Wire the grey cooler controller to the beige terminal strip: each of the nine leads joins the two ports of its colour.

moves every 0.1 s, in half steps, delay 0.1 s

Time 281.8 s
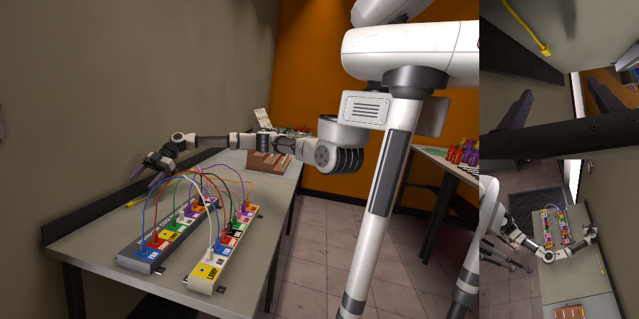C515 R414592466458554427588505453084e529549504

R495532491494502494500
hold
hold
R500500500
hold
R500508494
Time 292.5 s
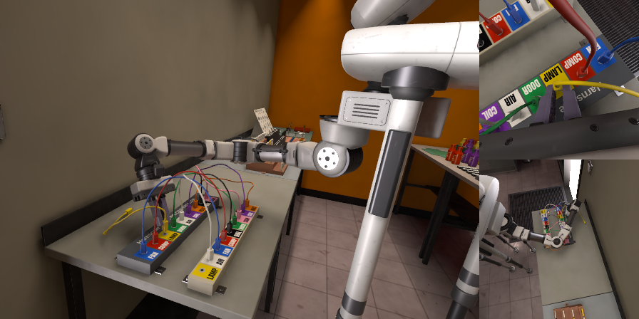C515 R451597412538586465437496423012e504557484

R500516500
R500518500
R500524500501500501500
R500532500504500501500
R499538501506500503500
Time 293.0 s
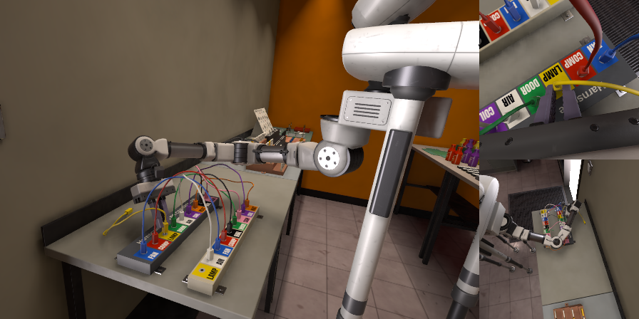C515 R452598412538585464437495423012e504558484

R497540500
R497540500
R497536500
R499518499e504498504
R499504499503500500500e499490501
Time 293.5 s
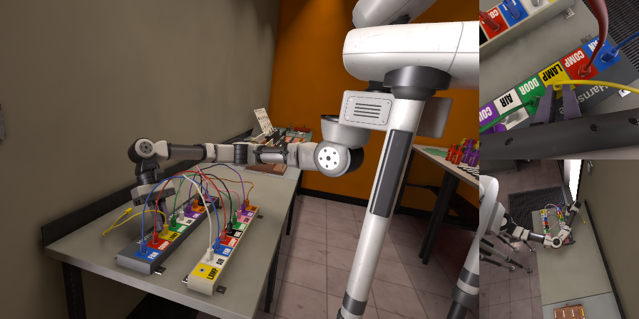C515 R452600412538585464437495422012e504559483

R499498499
R499494499
hold
R499494499499502501500
hold
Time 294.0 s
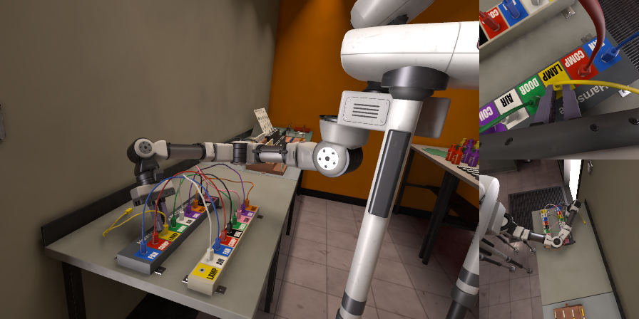C515 R452600412538586466437497422012e504557483

hold
R499504499
R499512499497500500510
R499508499
R499502499500500500520
hold
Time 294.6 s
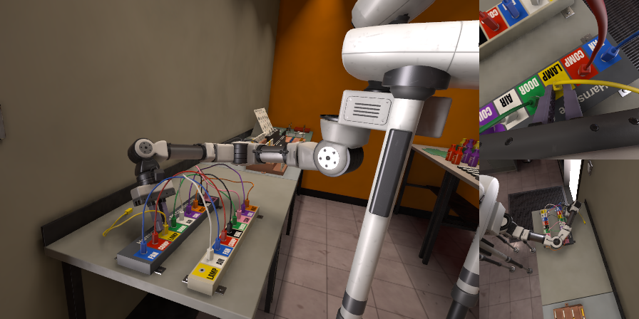C515 R452600412538585465437496422021e504558483

R499490501
R493472510
R481450521
R473428532503500500500e487436501
R470418540507502499500e490406504
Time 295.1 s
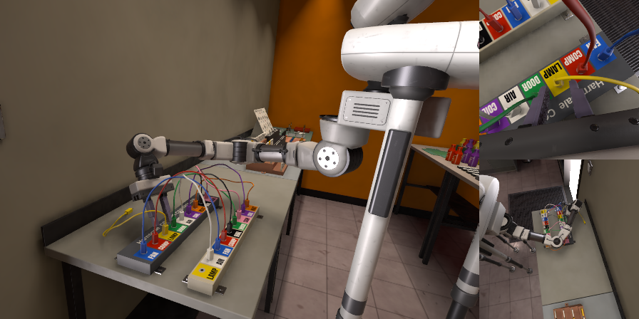C515 R450595413538586465437496422032e503556483

R474418550518508499500
R485430556530512496500
R492442561537514498500e504378496
R497448564538514499500e514358495
R503448569540516501500e523370492
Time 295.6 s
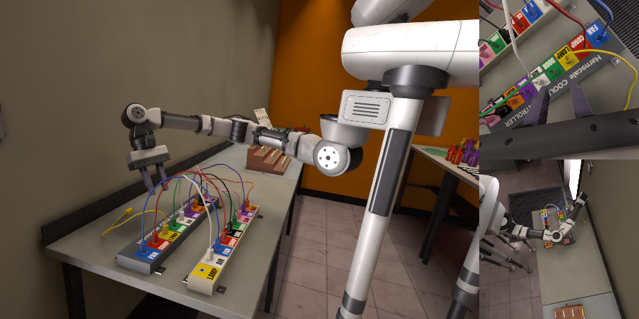C515 R444577426537590478432511428032e501532483

R506450569538516502500e520412492
R503454572538516502500
R500456575538516505500
R493458573538516505500
R483462572538516508500e506458483
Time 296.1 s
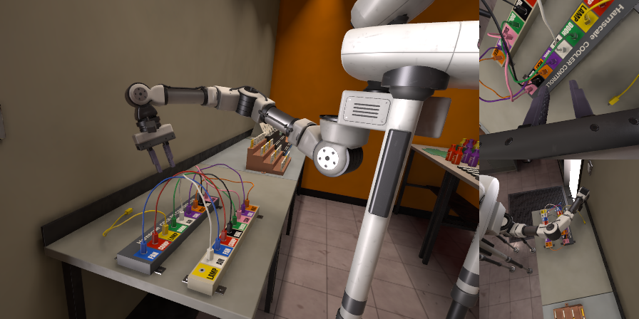C515 R445564444534594504422530445032e506509482

R463476563537516509500e491468470
R447492551538516511500e475484460
R437516527537514512500e458504451
R436536506538514513500e454516447
R441552490536514515500e453524445
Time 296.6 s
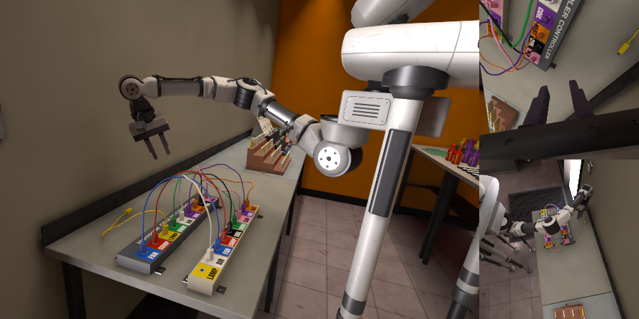C515 R435560458528591530413538468032e503503474

R447556482536514518500
R451560478535514519500
R454560475535512519500
R455560474534512520500
R458558474534512523500
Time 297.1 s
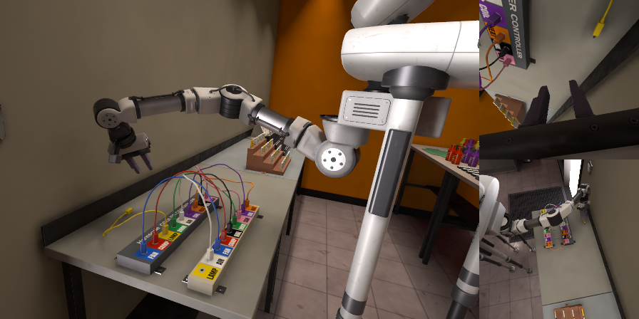C515 R422573455521582554405531490032e491511460

R459558475534510523500e466540436
R459560478534510523500
R462562481532508525500
R468564487529508525500
R480560500522506520500
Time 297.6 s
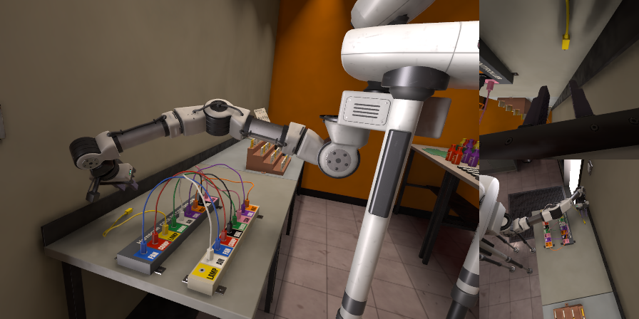C515 R411588448512567574401511506032e482523444

R490552507515502513500
R497532508506500506500
R500514503
hold
R500498500500500500500
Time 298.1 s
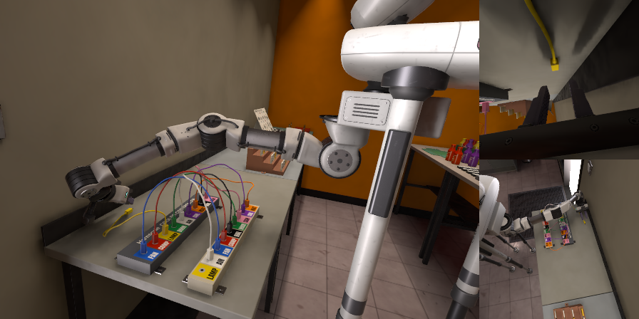C515 R408598449507559581400500509032e480532439

R500498500
R500508503
R501526507
R503538511
R501542513
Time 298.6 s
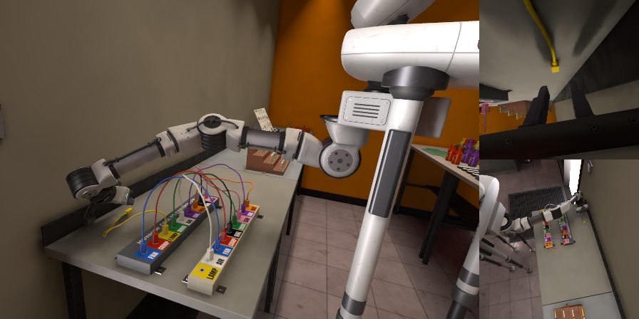C515 R409601450507559581400500509032e480534440

R501536513
R501528510
R501518507
R500510503
hold
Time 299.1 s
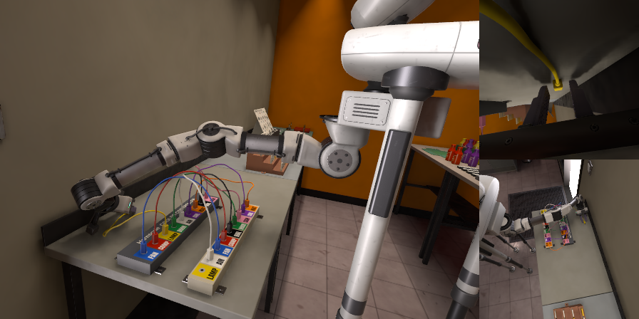C515 R409608452507559581400500509032e480538440

hold
R500502500500500500468
hold
hold
hold
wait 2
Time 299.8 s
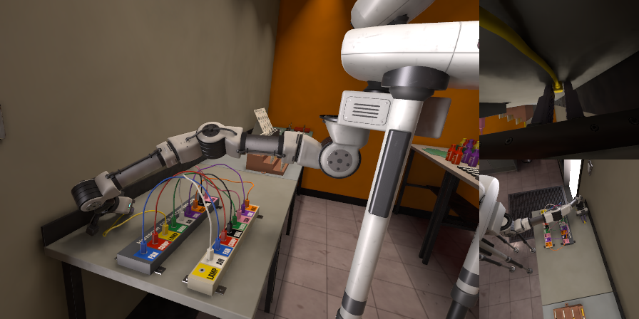C515 R409609452507559581400500509013e480538440

hold
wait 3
R503478500500500500507
R503454497499502501500
R503424497498504510500e507440519
R507412493495506518500
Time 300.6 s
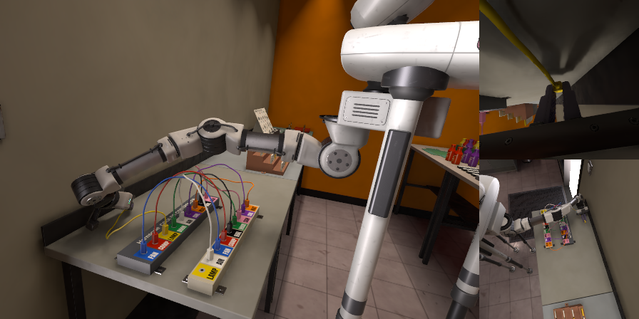C515 R409603452507559580400499509012e481535442

R510396487494510525500
R513390485491514531500
R514386483491514534500e530414535
R517386483491514534500e535414530
R520386478489516532500e538420525
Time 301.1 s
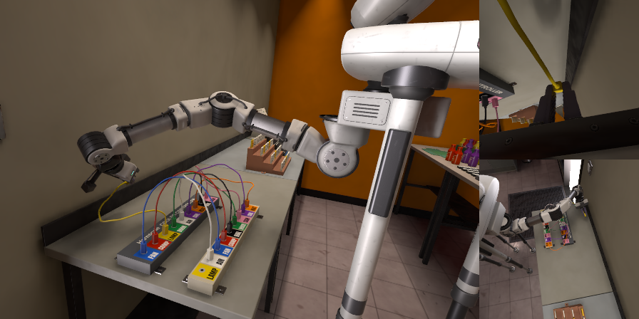C515 R412577449498565576405475519013e486516450

R526392472488516534500e539428523
R538400461488516534500e542430521
R552410453487516532500e542436521
R562424443485516531500e536460529
R570438438485518531500e532470527
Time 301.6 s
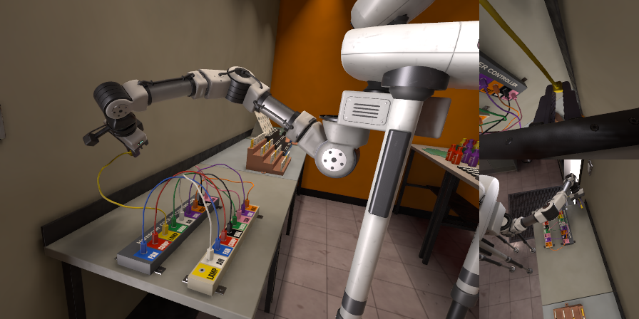C515 R422551439488571569419452535013e496497456

R578452431485518528500e526476522
R582462427485518528500e517490520
R585472424483518528500e511498517
R585482424483520528500e511492509
R586486422481520527500e509484497
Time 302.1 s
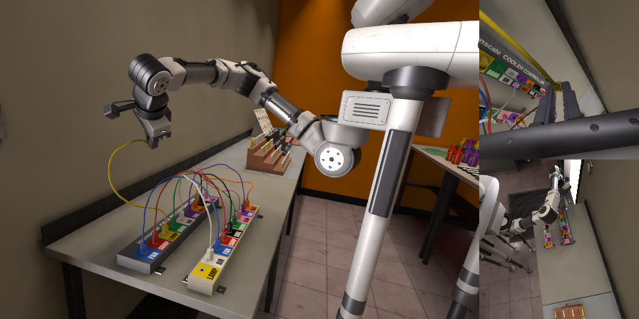C515 R442541422478576561440440553013e502492463

R586492420481520527500e506484492
R586498420480518528500e503486486
R586504420478520526500
R589506420478520524500
R588508418478520524500e484496466
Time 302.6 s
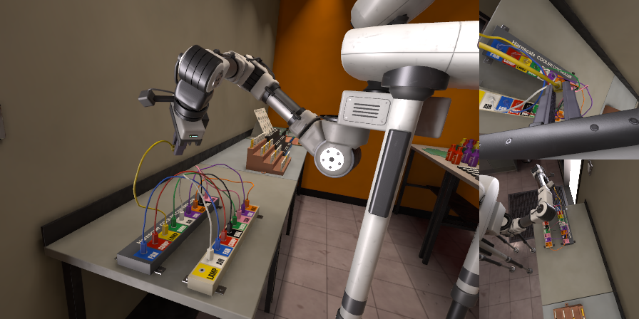C515 R464539402469579552466439572013e504488460

R588512418478520524500e480500459
R586516420476520524500e475504451
R585524421474520522500e476502443
R583534422474520522500e476502434
R576550426474520519500e465522429
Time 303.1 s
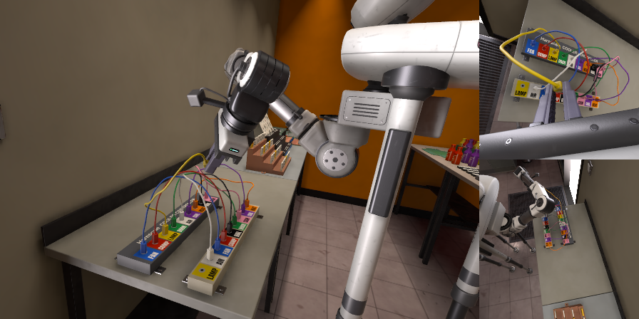C515 R486543382460581542491451587013e500487449

R566568436474520519500e457538430
R538590461473520518500e463542453
R510606482471520519500
R487614501471520519500
R476614507471520519500
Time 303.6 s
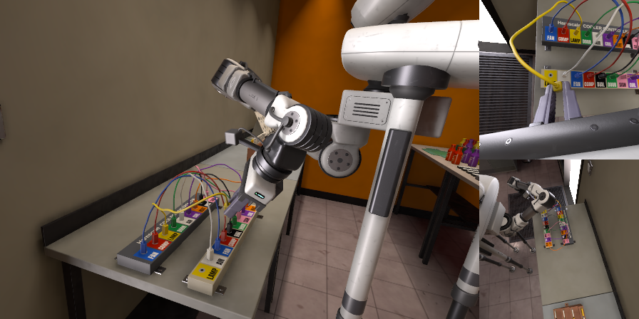C515 R496564371452582531514472595013e491494435

R466608511471520516500
R462598512471518514500e483552525
R459582512477514511500e487542527
R459568512483510508500e491536525
R464552509489506505500e494528520
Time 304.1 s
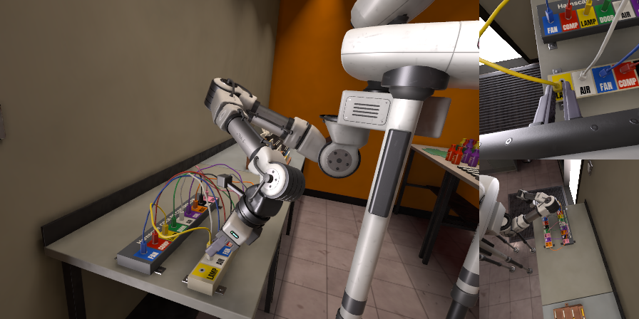C515 R486590375445581520531497595013e486508440

R473538509
R486520505
hold
R500500500
hold
hold
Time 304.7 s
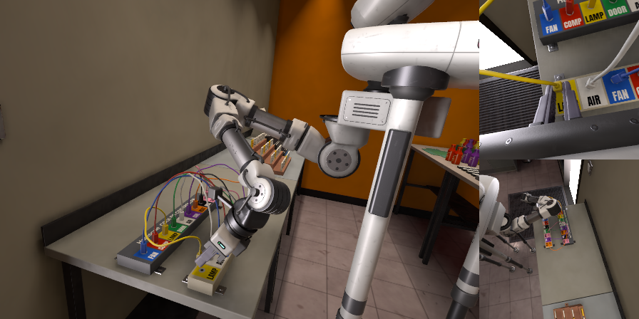C515 R483595376445581519532500595013e485511442

R504506504500500500490
R508512509
R507514507
R503512503
R500510500
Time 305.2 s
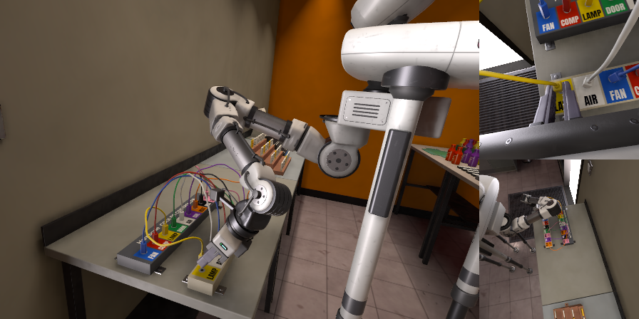C515 R484597377445581519532500595012e485512442

R500512500
R500516500
R500518500
R500524500
R500530500497500494500
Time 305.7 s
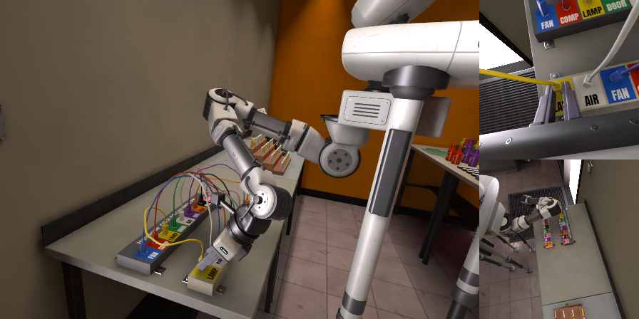C515 R484599377444580519532500595012e484514441

R500534500497500491500e497516503
R500540500
hold
R500530500
R500518500499500493500
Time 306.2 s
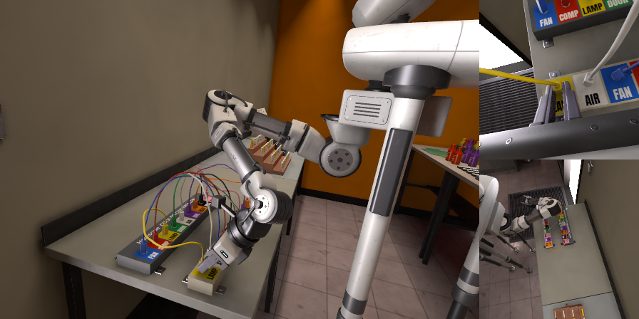C515 R484601377443580519533500594012e483515440

R499506501500500494500
R499500501
R499496501499500499500
hold
hold
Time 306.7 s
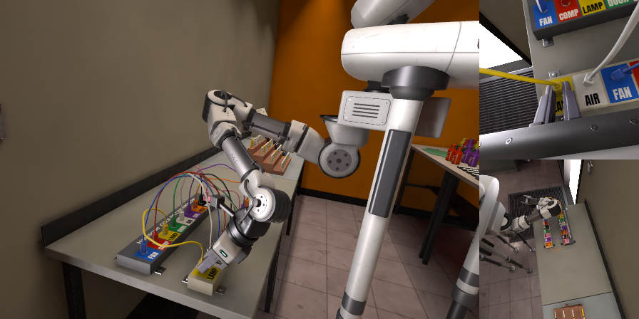C515 R484601377445581519533500594012e484515442

R500506500
R500512500501500501510
R500508500
R500502500501500499520e500496500
Re501492501
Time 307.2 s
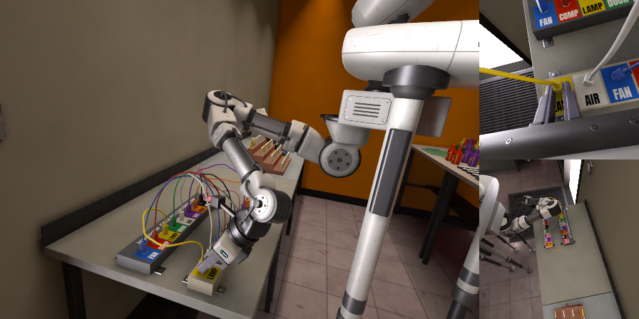C515 R484601377444581519533500594019e483515441

R500496500
hold
R501498499
R511482497
R523460492
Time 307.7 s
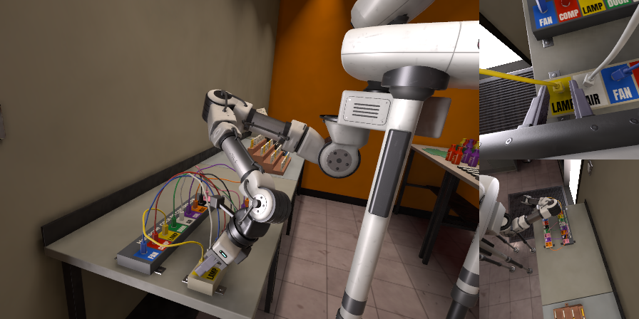C515 R484601377445581520533500594032e484514441

R536442488e507468490
R543434484e509462480
R547428482e510458479
R547422482e512458480
R541422485500500500500e514460486
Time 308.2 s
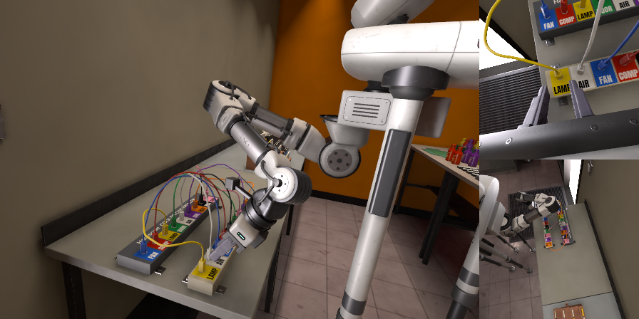C515 R493587374445581519533500594032e486507438

R534428489e514464492
R526440492e513470496
R520450495
R511470497
R504488499
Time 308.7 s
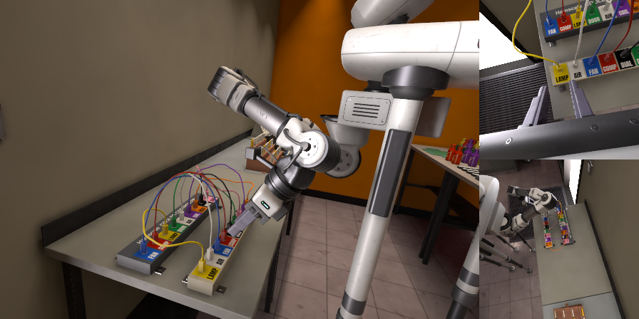C515 R501570371445581519533500595032e489498436

hold
hold
hold
hold
hold
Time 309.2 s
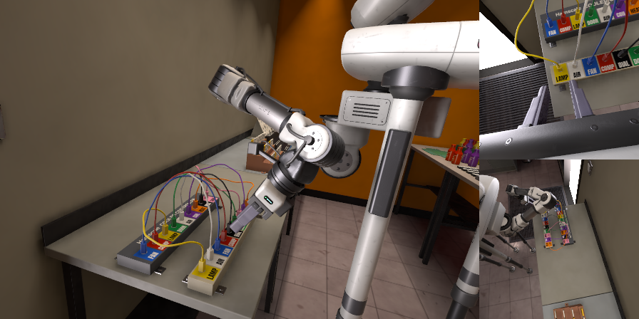C515 R501568371445581519533500594032e489498435

hold
hold
hold
hold
hold
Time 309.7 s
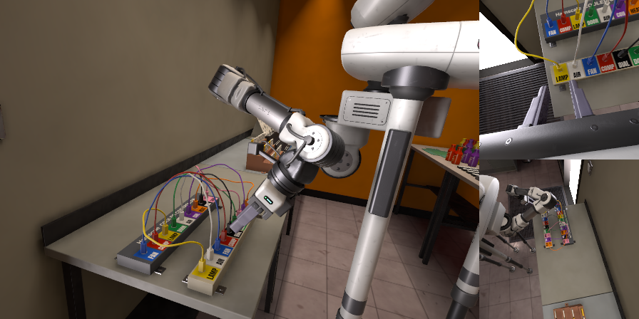C515 R501568371445581519533500594032e489498435

done
